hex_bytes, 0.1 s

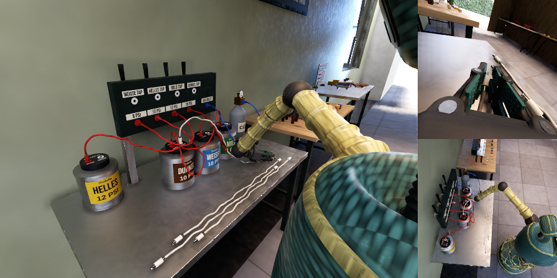R 388 608 1139, 91 31 26, 28 0 -96, 14. Base. Camera 638, 0 39 92, 100 0 0

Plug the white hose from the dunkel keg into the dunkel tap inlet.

83A80A7EC800800800FFF800800800
